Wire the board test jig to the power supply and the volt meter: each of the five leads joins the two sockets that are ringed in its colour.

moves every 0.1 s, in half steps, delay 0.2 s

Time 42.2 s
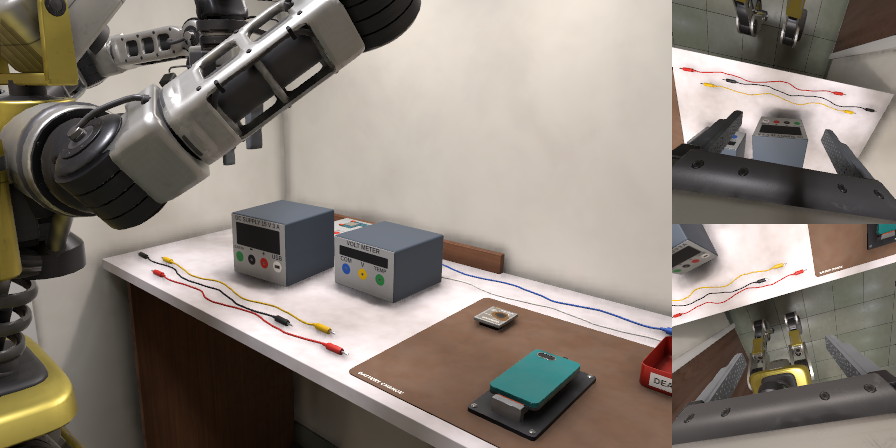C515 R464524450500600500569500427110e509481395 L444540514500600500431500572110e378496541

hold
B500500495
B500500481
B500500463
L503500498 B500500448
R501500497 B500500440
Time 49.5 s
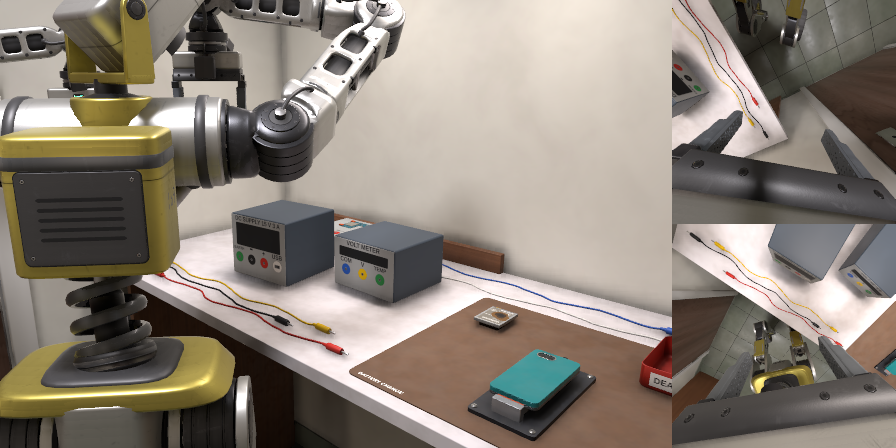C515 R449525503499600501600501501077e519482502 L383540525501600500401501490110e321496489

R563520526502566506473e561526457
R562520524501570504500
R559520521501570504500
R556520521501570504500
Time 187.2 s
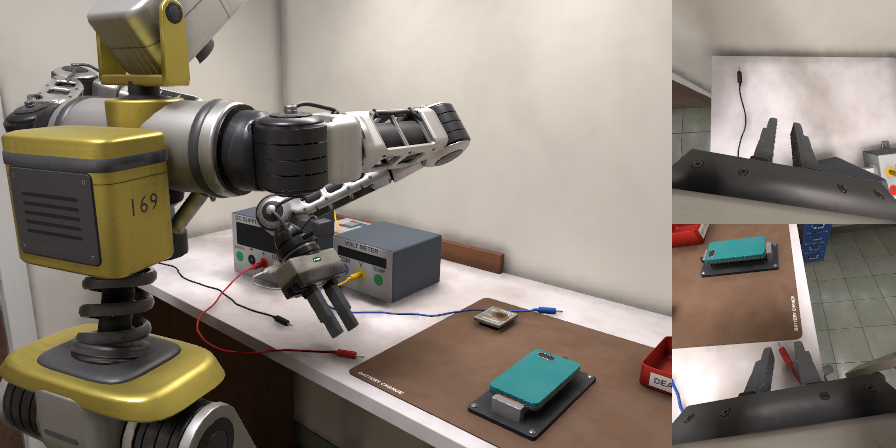C515 R505596451551572452438491422029e542524478 L427570567475587543586500551020e371508545

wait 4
R499514498500502500500
R499530498
R499536498499502498500
R500534500500502500500
R500528500
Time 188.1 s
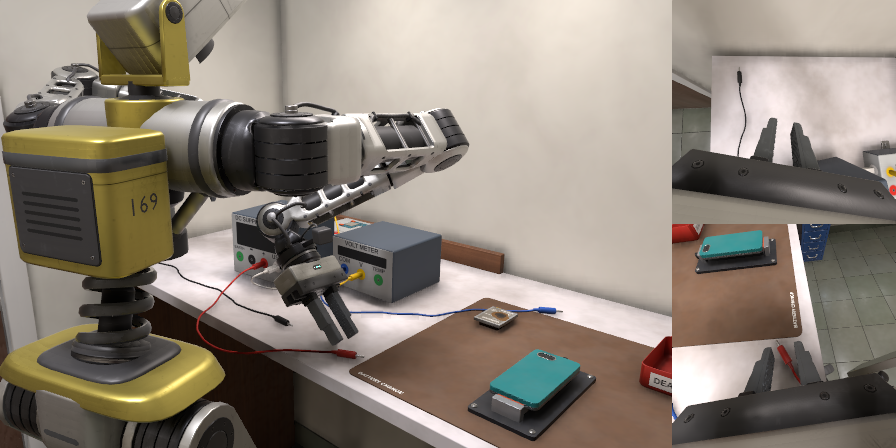C515 R505600451550572451437491423029e542526478 L427570567475587543586500551020e371508545

R500520500
R498510501500500500500
R498504501500500500471
hold
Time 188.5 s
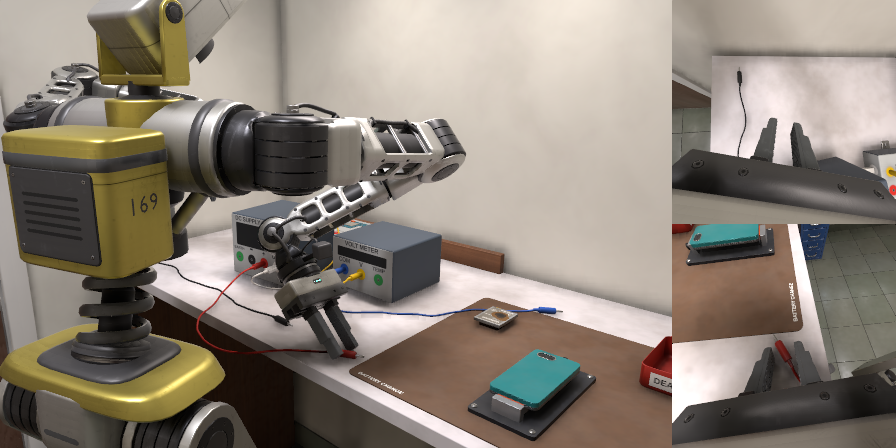C515 R505605451550571451437492423029e541530479 L427570567475587543586500551020e371508545

hold
hold
R499504498
hold
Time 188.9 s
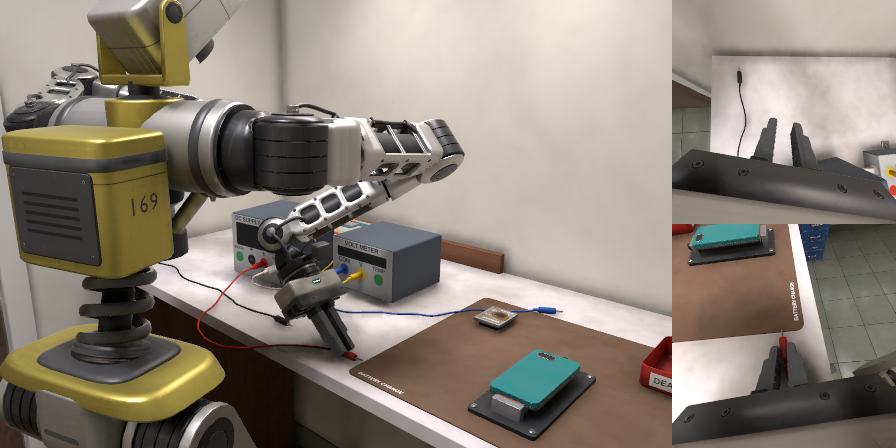C515 R505605452551571451437492423011e540531479 L427570567475587543586500551020e371508545

hold
R497476502497502502500
R494448509492500506500
R489422526487498510500
R481410545484496515500
R473408561490494530500
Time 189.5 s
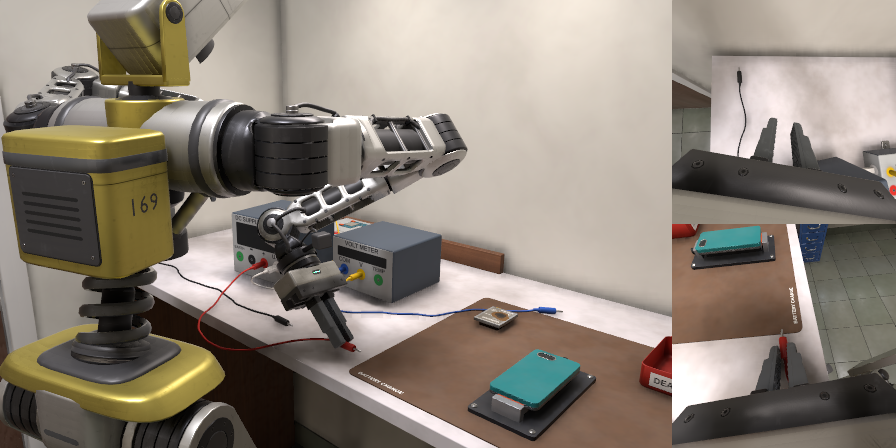C515 R505600452549571449437488423011e541527479 L427570567475587543586500551020e371508545

R466412571502492546500
R461416580510490556500
R454422585515486559500
R450426589520486563500
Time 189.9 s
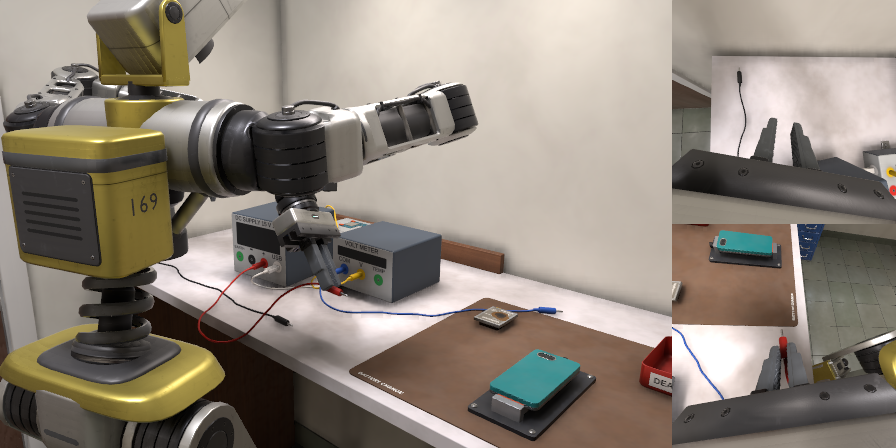C515 R499580465535578447445471421011e545514474 L427570567475587543586500551020e371508545

R445428592526486563500e515490476
R443430596530486563500e509496486
R441432598533488560500e505506494
R440434599538494556500e503512498
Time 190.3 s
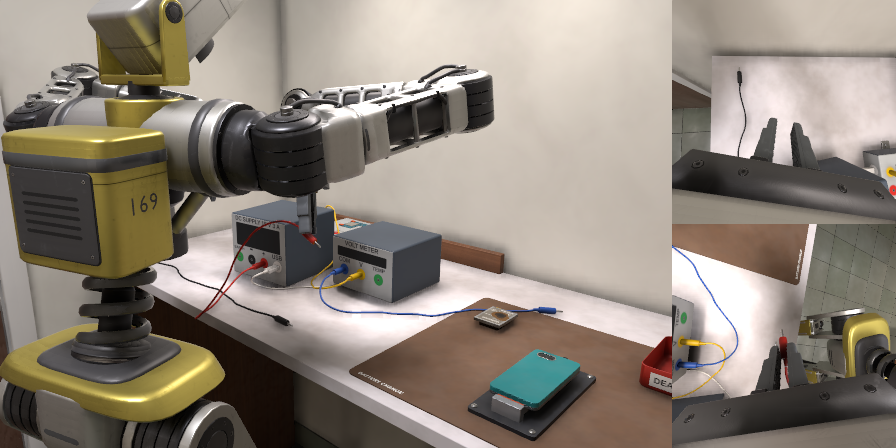C515 R488564484500592462470463412011e549510467 L427570567475587543586500551020e371508545

R438434600541500554500e501514502
R435438603543508553500e501520504
R436448607542516551500e500530507
R455470612534524547500e497540512
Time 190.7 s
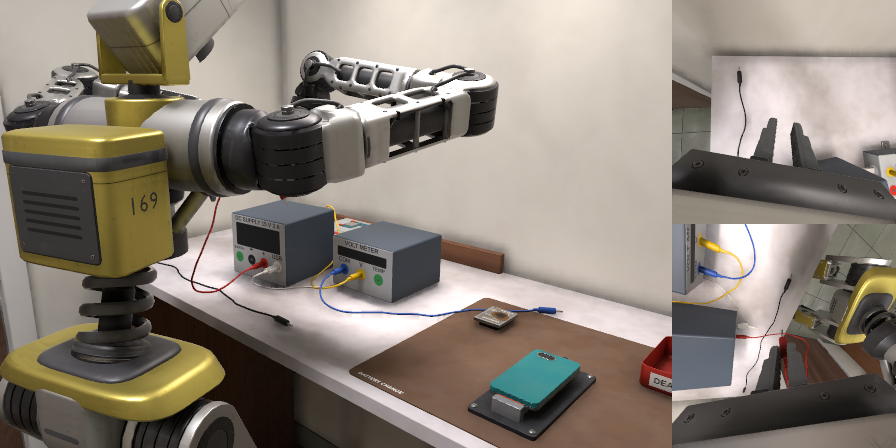C515 R475549506461591487488481403011e550512466 L427570567475587543586500551020e371508545

R483494616522530539500e499542508
R523520609513536523500
R552536594503538508500
R542528556500526500500
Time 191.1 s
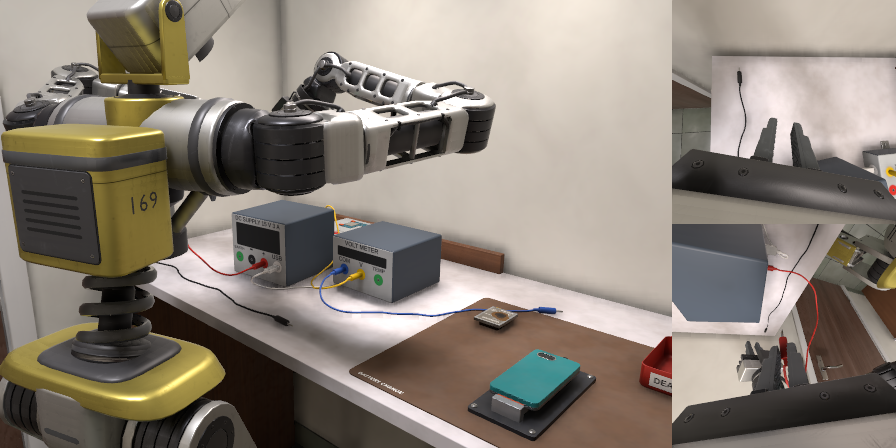C515 R466541530433572517475499403011e549519469 L427570567475587543586500551020e371508545

R516514518
hold
R499502498500500500500
hold
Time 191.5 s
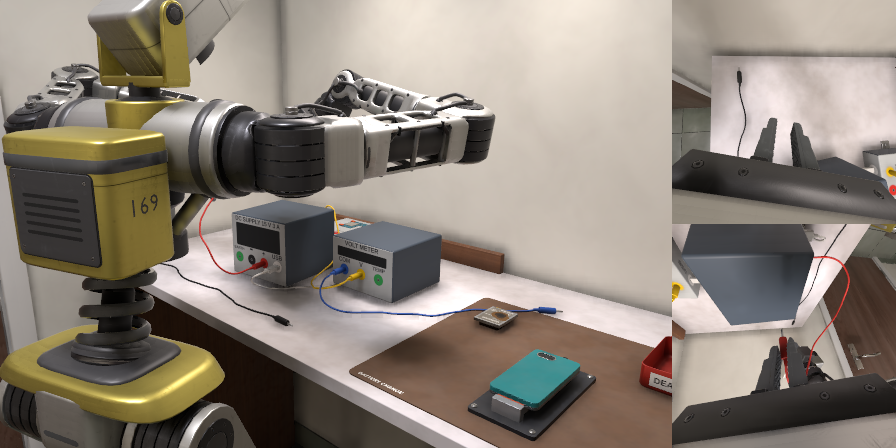C515 R473546543435570530458500409011e550522468 L427570567475587543586500551020e371509545

R500500500
hold
hold
hold
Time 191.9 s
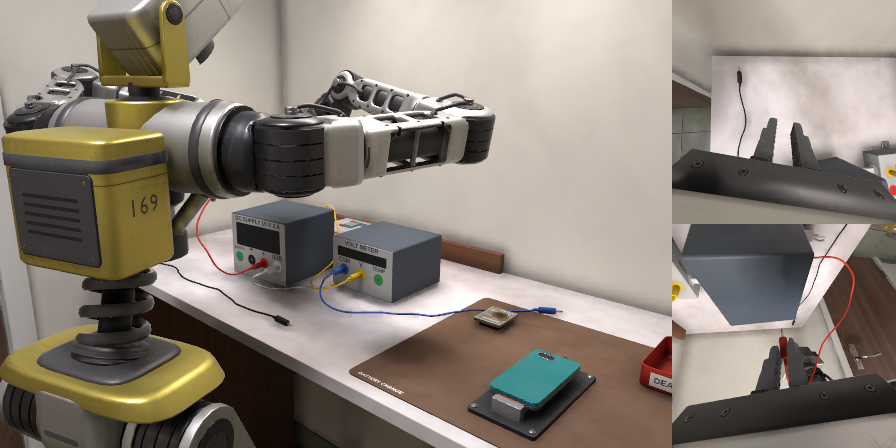C515 R473546543435570530458500409011e550522468 L427570567475587543586500551020e371509545

R530504497500504500500
R565508496500510500500
R593512500500516500500
R605516506499520498500
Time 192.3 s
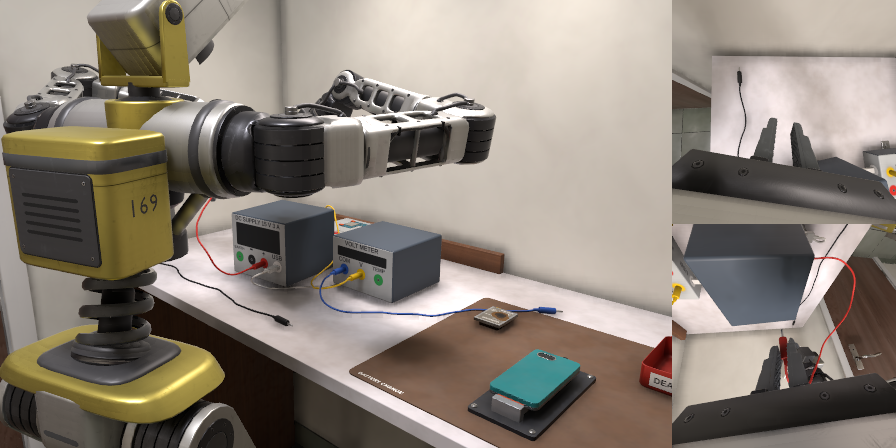C515 R475547542435570531457500410011e551522467 L427570567475587543586500551020e371509545

R607524519499524498500
R604532534499526498500
R593542552500526500500e502510493
R578550569501526502500 L500500500
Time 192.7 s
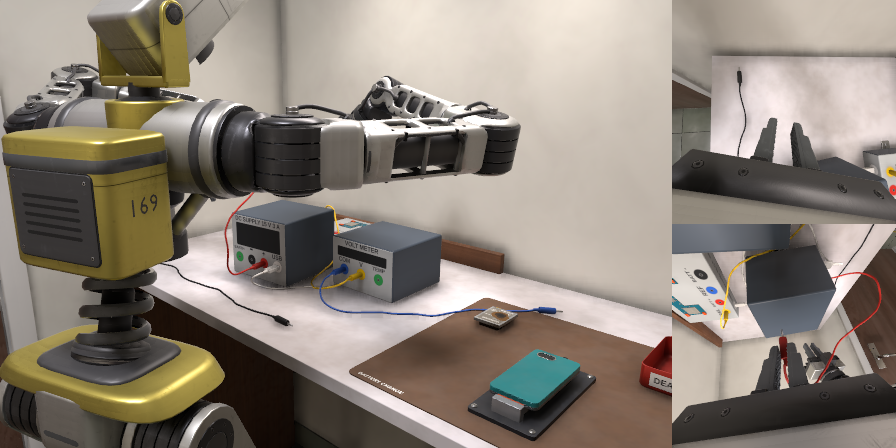C515 R497550544441570540444500417011e556525456 L427570567475587543586500551020e371509545

R555558582500524500500
R534564587502520499500
R508564587502514499500
R491562580503508500500
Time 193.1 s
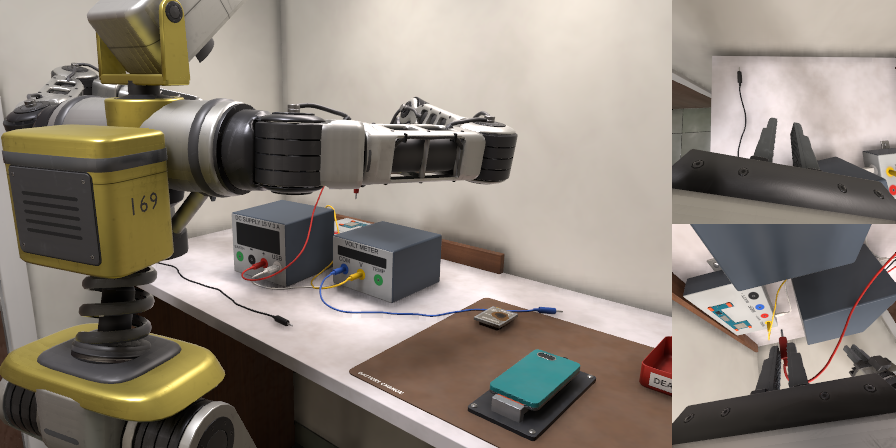C515 R514561558449570550430499429011e555528460 L427570567475587543586500551020e371508545

R476558564
R468552547
R470542533
R477534520
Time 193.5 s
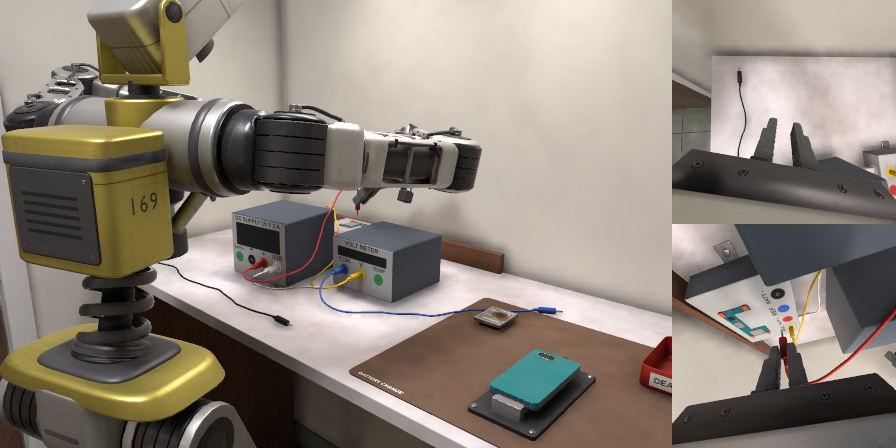C515 R514575575452569554425499434011e545535473 L427570567475587543586500551020e371508545

R489518508
R497506502
hold
hold
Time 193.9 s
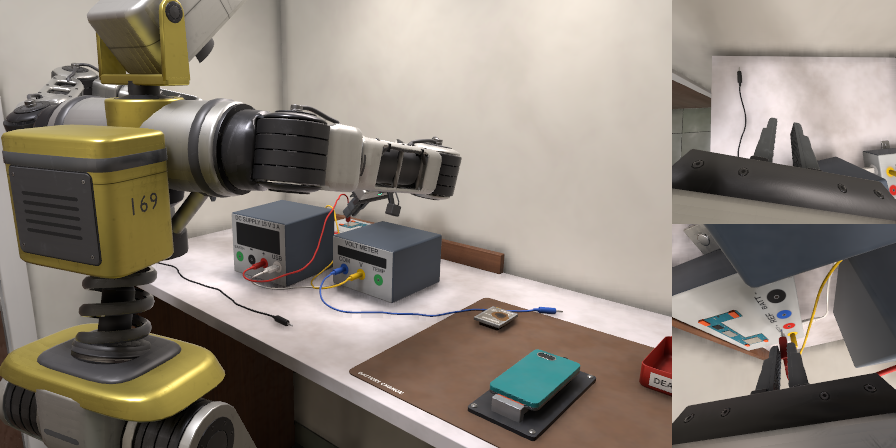C515 R509582580452569554425500434011e540539478 L427570567475587543586500551020e371508545

hold
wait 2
R489502508
R478506517499500498500
R472510519
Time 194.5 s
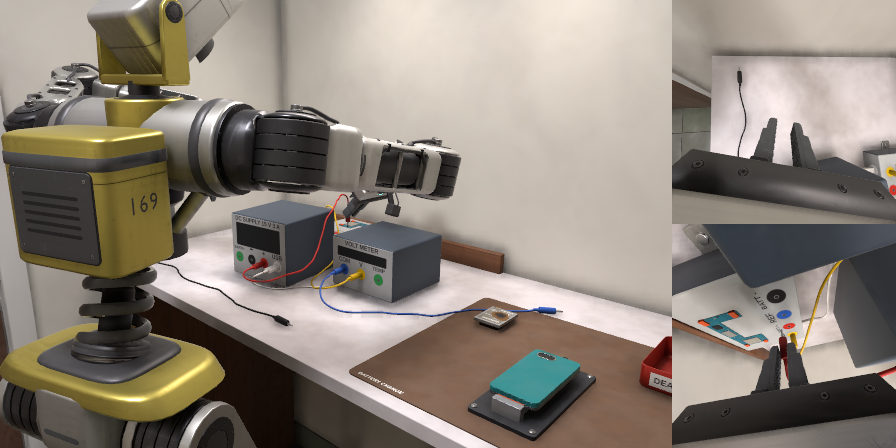C515 R509582580452569554425500434011e540539478 L427570567475587543586500551020e371508545

R473512513
R478512507
R482510503
R490510503
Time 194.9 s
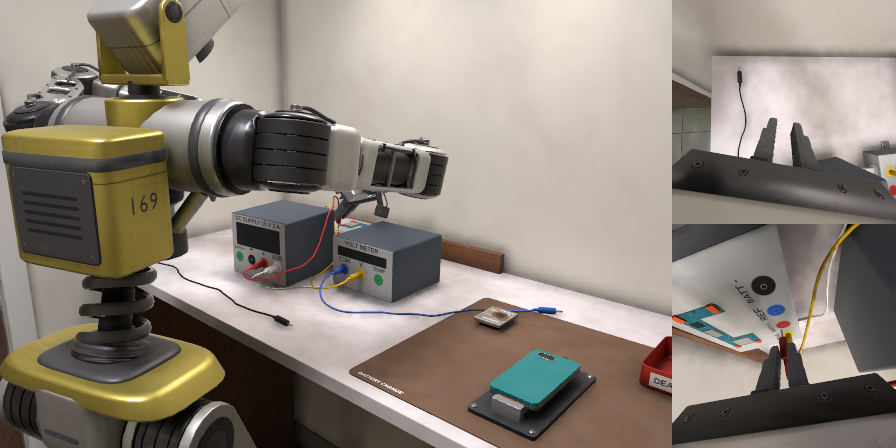C515 R503584583453570554425500434011e536539482 L427570567475587543586500551020e371508545

R496510501
R500510500
R500510500
R500512500
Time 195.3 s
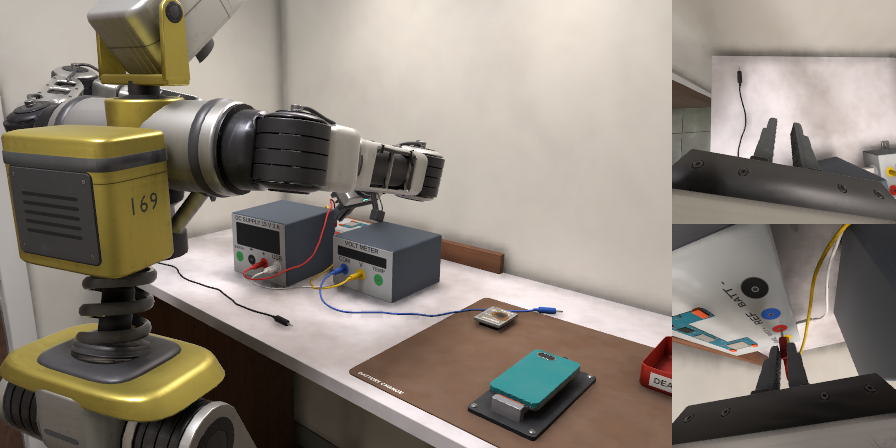C515 R501586584453570554425500434011e534540483 L427570567475587543586500551020e371508545

R499514498
R499518498498500501500
R499520498
R499522498
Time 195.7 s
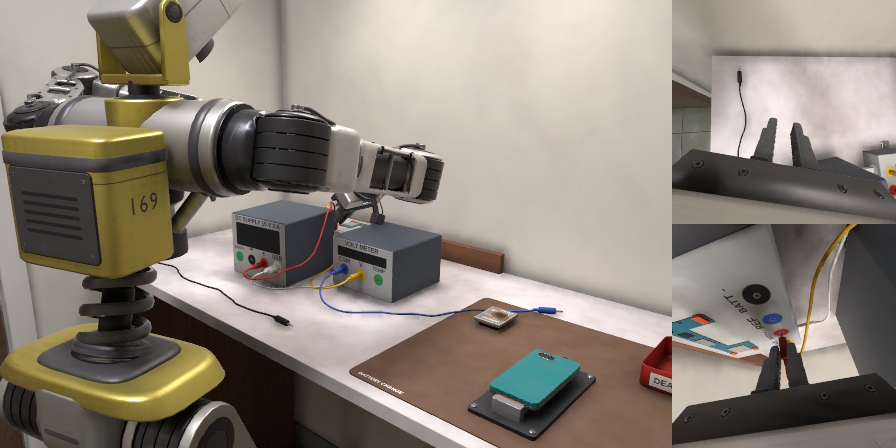C515 R502588584453569554425501434010e534541483 L427570567475587543586500551020e371508545

R499528498
R499532498
R499532498
R499534498
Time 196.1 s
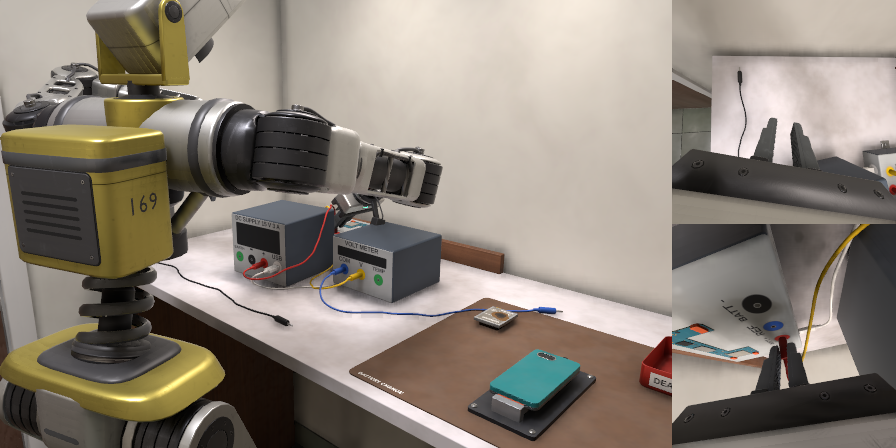C515 R502590584452568555425500434010e533543482 L427570567475587543586500551020e371508545

R499532498
R499526498
R499520498
R499512498
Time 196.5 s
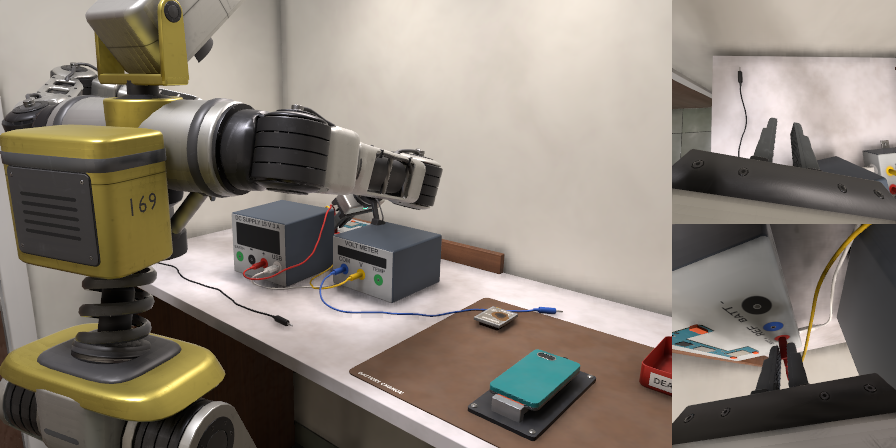C515 R502590584452567556425500434010e533544482 L427570567475587543586500551020e371508545

R499506498
R499504498
hold
hold
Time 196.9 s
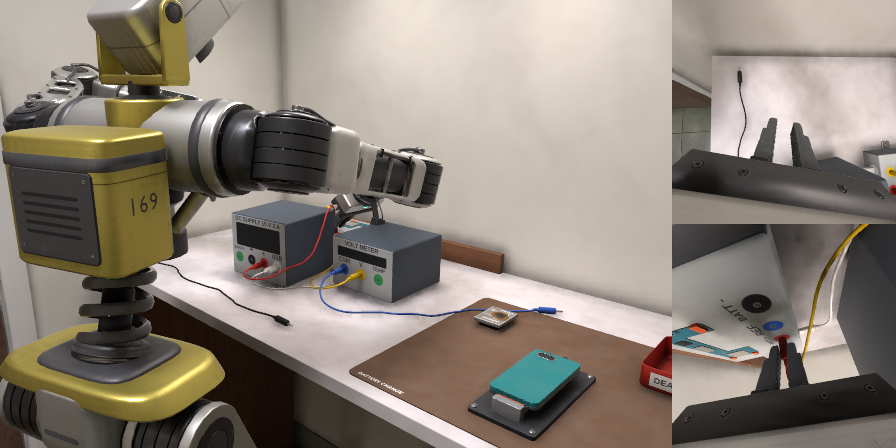C515 R502590584452569555425500434010e534543482 L427570567475587543586500551020e371508545

R499504498497500500510
hold
hold
hold
R507496492
